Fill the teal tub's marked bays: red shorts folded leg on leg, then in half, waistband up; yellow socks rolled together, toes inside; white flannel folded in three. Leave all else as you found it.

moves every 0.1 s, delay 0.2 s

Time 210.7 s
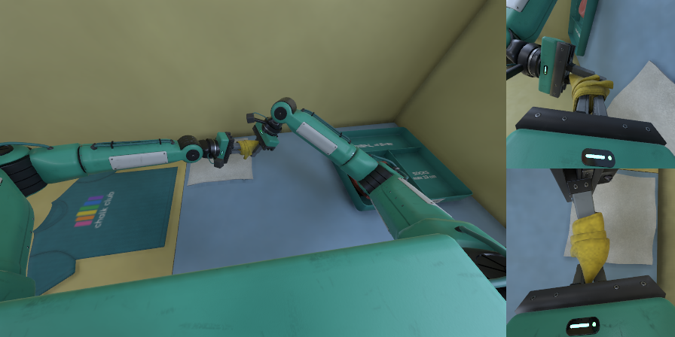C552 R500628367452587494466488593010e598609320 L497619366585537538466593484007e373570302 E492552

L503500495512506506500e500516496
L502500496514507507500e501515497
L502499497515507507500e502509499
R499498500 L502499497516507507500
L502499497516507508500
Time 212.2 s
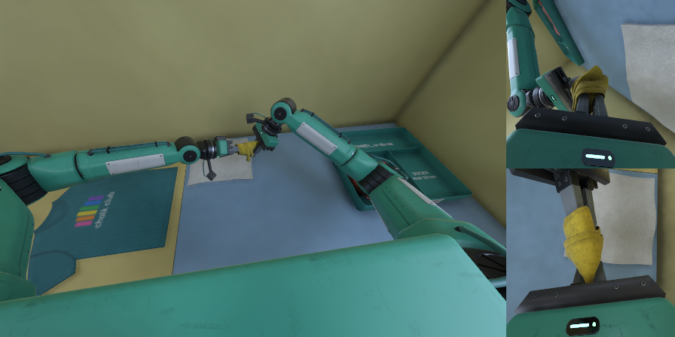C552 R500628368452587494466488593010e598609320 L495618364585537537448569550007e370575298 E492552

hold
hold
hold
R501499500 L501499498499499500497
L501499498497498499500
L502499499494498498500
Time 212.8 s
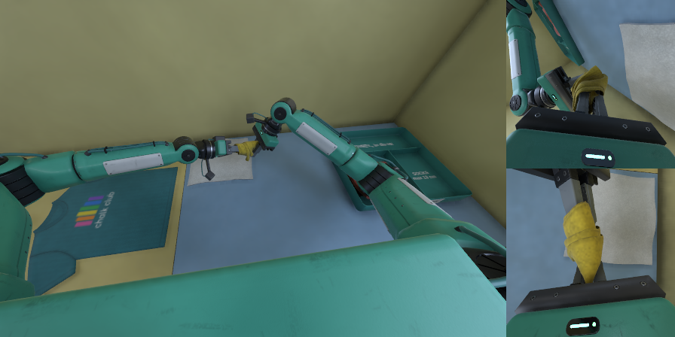C552 R500628368452587494466488593010e598609320 L495618364585537538448569549004e370575298 E492552

L504500499492497497500
L505501499490495496500
L504501500488494494507
L504500500487494493500
L505501500485494493500
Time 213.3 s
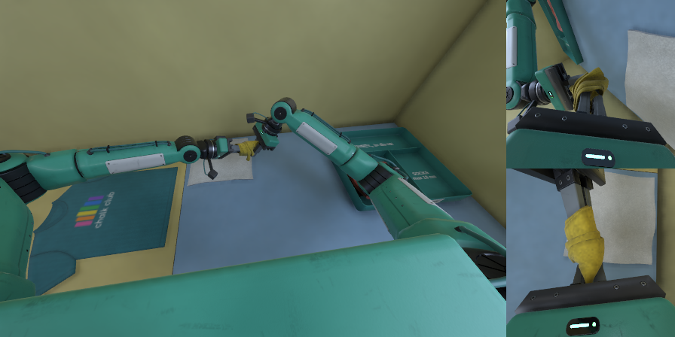C552 R500628368452587494466488593010e598609320 L496618365585538537449578535004e371574299 E492552

L504501500485493494500
R500499499501500500500 L504500500485493493500
L504500499485493493500
L504500499485493493500
L504499499488494494500
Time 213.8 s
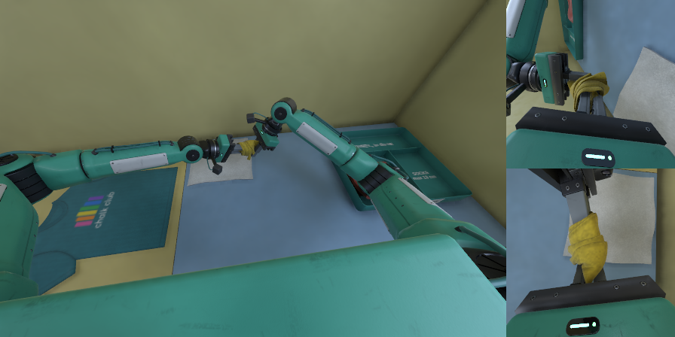C552 R500628368452587494466487593010e599609319 L498619365585538537458591505004e372576300 E492552

R499499499500500500515 L503500499490496496500
R499499498500500500510 L503500499494498498500
L503500499
R500499499
R500499499500500500516
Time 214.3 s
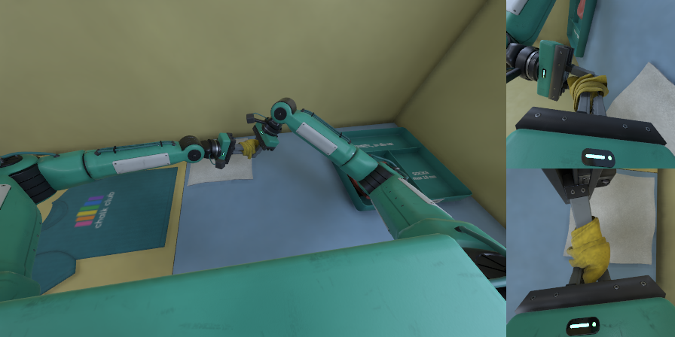C552 R500629368452588494466488593020e599609319 L499619366585538537465592485004e373577300 E492552

L502499499
R500499499500500500510
L503500499
hold
L502500499
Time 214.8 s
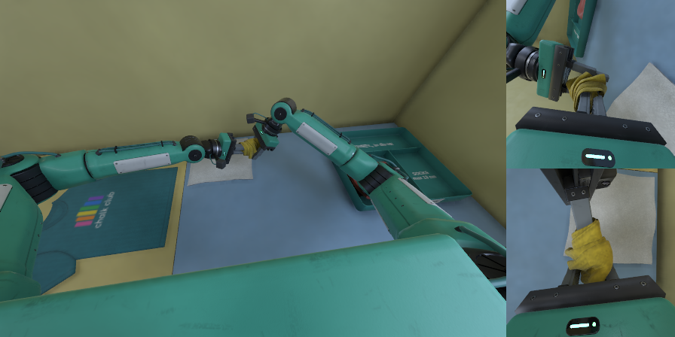C552 R500629368452588494466488593038e599609319 L499620366585538537465592485004e374577301 E492552

hold
R500499499500500500497 L502499499
R500499499500500500508
hold
hold
hold
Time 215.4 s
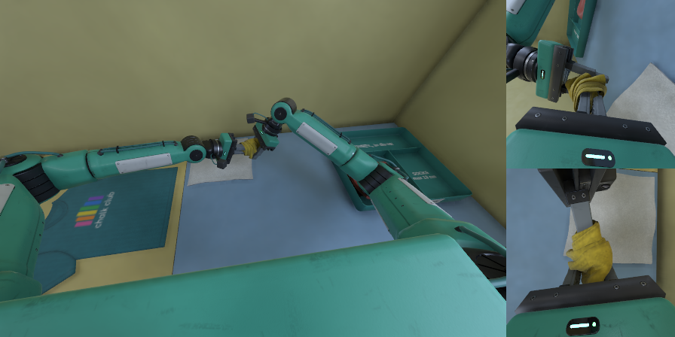C552 R500629368452587494466488593036e599609319 L500620366585538537465592485004e374577301 E492552

hold
R498498500501500500490
R498498500501500500490
R498499499500499500490
R499499499500499500490
R499498499500500500491
R499498499500500500491
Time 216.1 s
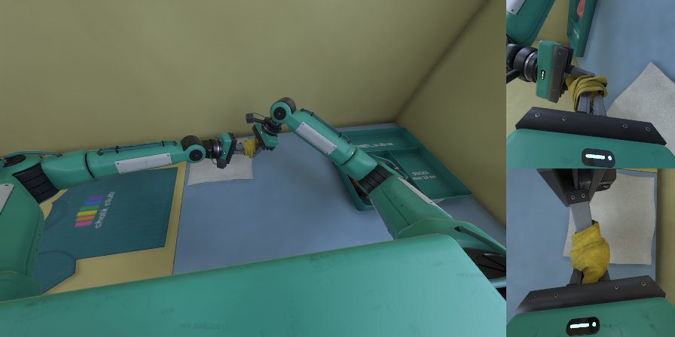C552 R500629368452588494466488593018e598609320 L499620367585538537465592485004e374577301 E492552

R499498499500500501493
R499498499500500501494 L503500497500500500500
R499498500501500500494
R498498500501500500494
R498498499500500500495
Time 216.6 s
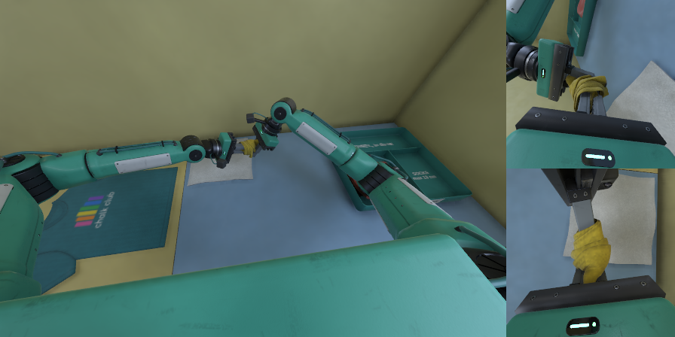C552 R500629368452588494466488593011e598609320 L499619367584538538465593485004e374577301 E492552

hold
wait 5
L504501495504503501515
L505501494508505503508
R499498500 L505501494510506504500
L504500495512506505504
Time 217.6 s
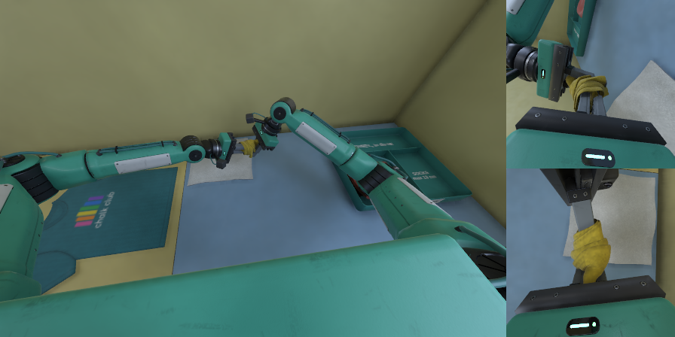C552 R500629368452588494465488593011e598609320 L499620367585537538464593490010e373577301 E492552

L504500495514507507500
L503500495515508507500
L503500495515508507500
L503500496515507507500e502497503
L502500496515507507500
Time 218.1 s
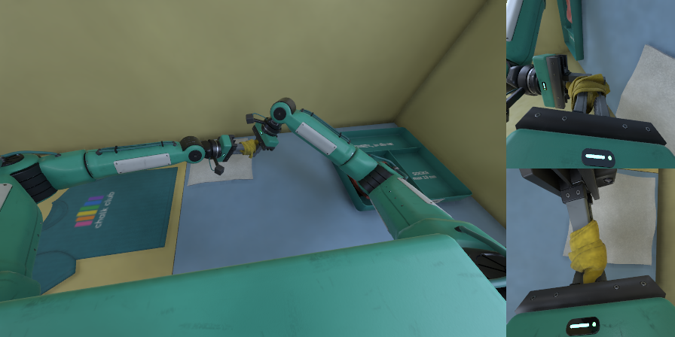C552 R500629368452588494465487593011e598609320 L499619366585537537455588515013e373577301 E492552

L502500495514507507500
L501499494511506506500
L499499494508504505500
L499498494505503503500
L498497495503502501500
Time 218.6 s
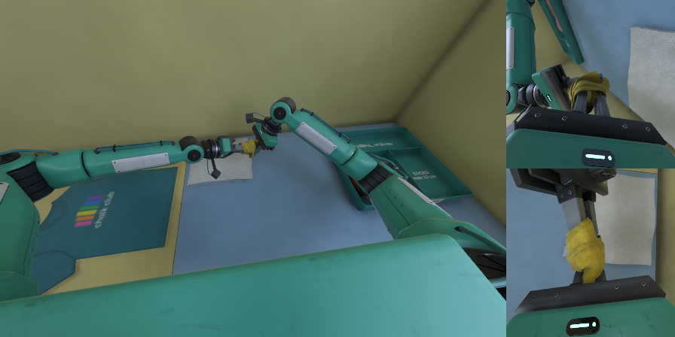C552 R499628368452588494465487593011e598609320 L498619366585537537449575542014e373575301 E492552

L498498495502501501500
L498498496
L499498497
hold
hold
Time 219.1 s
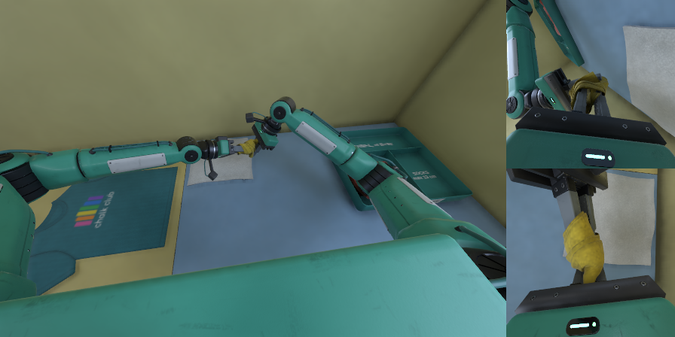C552 R499628368452588494465487593010e598608320 L497618364585537537448571547014e371574300 E492552

L499497499497498498497
L498497499493496497500
L500498499489495495500
L502499499486494494500
L503499499485493493500e504497504
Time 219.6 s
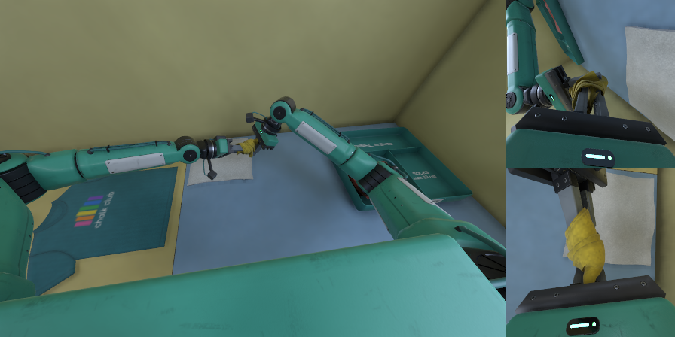C552 R499628368452588494466488593010e598608320 L496618365585537537449575542011e371574299 E492552

L503499499485493493500
L502499499485494493500e503498503
L502500499485493493500e503499503
L503499499485493493500e503499503
L503500498485493493500
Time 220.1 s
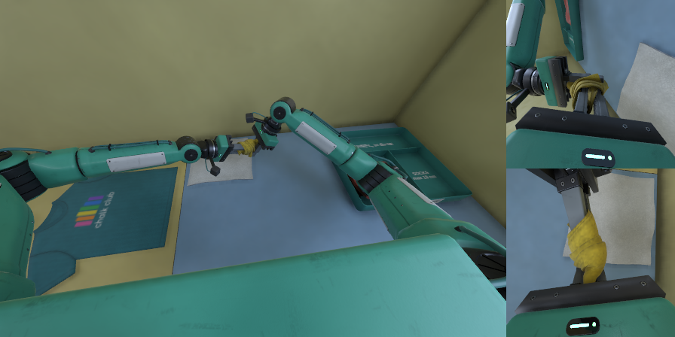C552 R499628368452588494466488593010e598609320 L497618365585537537456589512011e371573300 E492552

L503499499485493494500
L503499499485494493500
L503500499485493493500
L502500498485493493500
R500499499 L504499498486493493500
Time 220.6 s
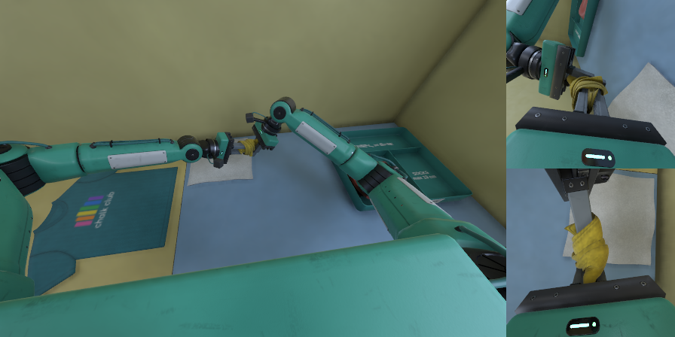C552 R499628368452588494466488593010e598609320 L497618366585537537468593480011e372571302 E492552

L503500499485493493500
L503499499485493493500
L502500498485493493500
L502498498485494494500
L502499498485494494500
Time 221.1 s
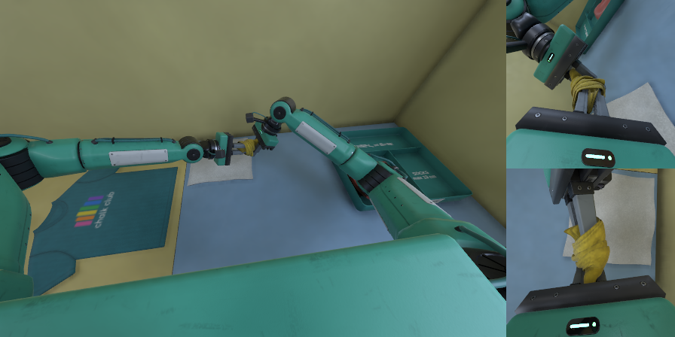C552 R499628368452588494466488593010e598608320 L498619366585537538486584448011e375564304 E492552

L502499498485493493500
L502498498485493493500
L502499499485493493500
L502499499485493493500
L502499499485493493500
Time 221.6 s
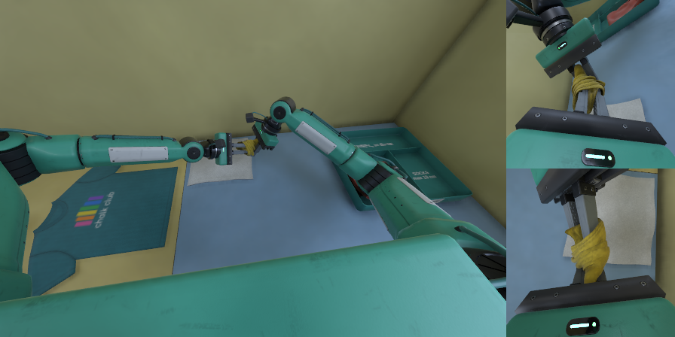C552 R499628368452588494465488593010e598608320 L498619366585538537502568427011e375563305 E492552

L501499499484493493500
L501499499484493492500
L501499499485493493500
L501499499487494494500
L502498499489495494500
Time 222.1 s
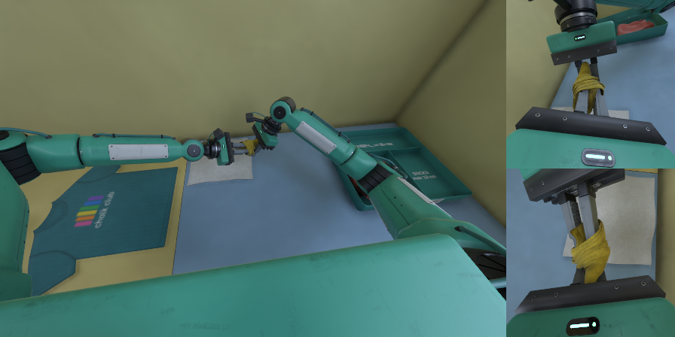C552 R500628368452588493465488593011e598608320 L498619366585537537522539411010e375563305 E492552

L501499499493496496500
hold
L501498500500500500500
hold
L501499500
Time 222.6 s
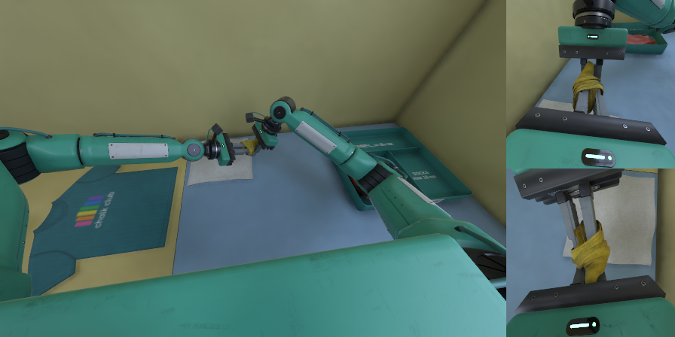C552 R500628368452588493465488593011e598608320 L498619365585537537530525408010e375562305 E492552

L501499499501500500500
L501499500507502503500
L501499501514506506500
L502499500522510510500
L501499500529512513500
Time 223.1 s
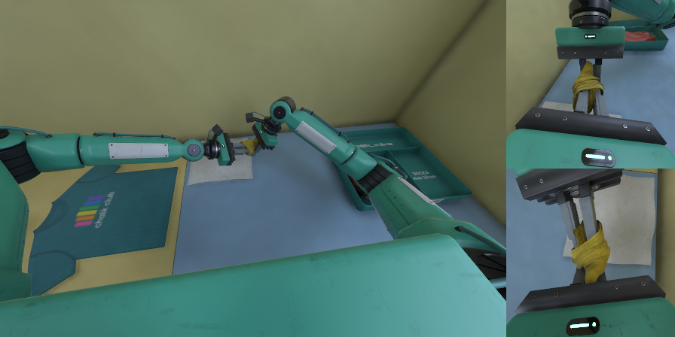C552 R500628368452588494466488593010e598608320 L498619366585537537526533409010e375562305 E492552

L502499500533514515500
L502499499534515516500
L502499499535516516500e496519495
L502499499536516516500e495531492
L501500498536515516500e495536490
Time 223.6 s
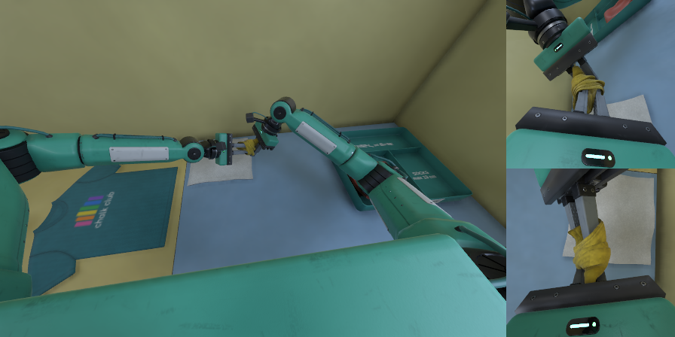C552 R500628368452588494466488593010e598609320 L498619366585538537491579440011e376562305 E492552

L501499498535515516500e497531491
L501499499534515516500
L502499499532514515500e502510499
L503500498530513514500e501512498
L501500498528512513500
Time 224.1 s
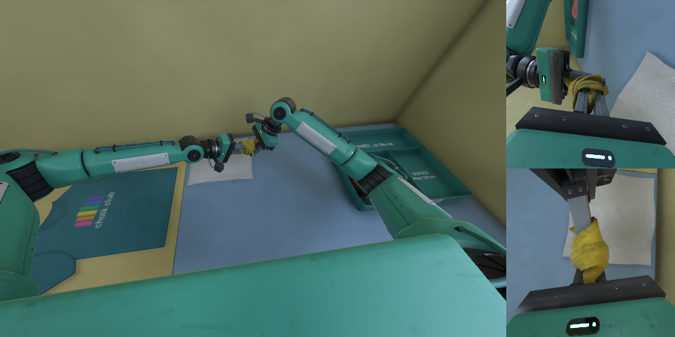C552 R500628368452588494466487593010e598609320 L498619366585537538458590506011e373575301 E492552

L500499498523511511500
L500499497518508508500
L500498497516507507500e500503499
L499498497514506507500
L498498497513506506500
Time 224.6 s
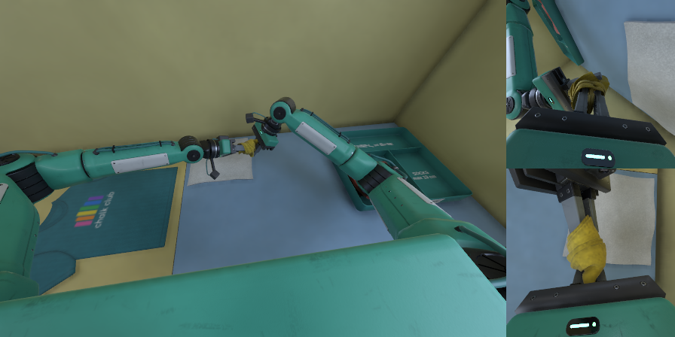C552 R499628368452588494466487593010e598609320 L498619366585537538448569550011e372576300 E492552

L497498496512505505500
L497497497510504505500
L497497497508504504500
L497497497506503503500
L497497496504502502500
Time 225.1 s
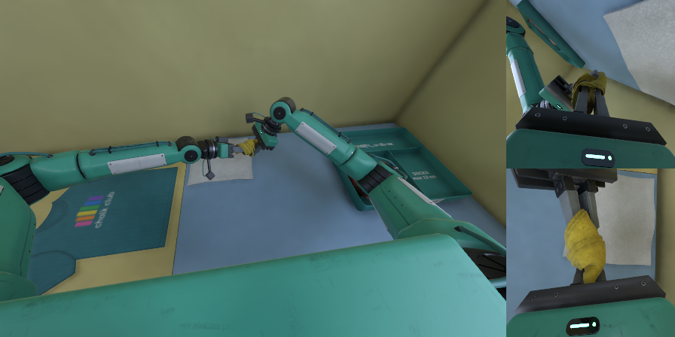C552 R499628368452588494465487593010e598609320 L496618365585537538448550569011e371576299 E492552

L497497497503501501500
L498498497502501501500
hold
hold
hold
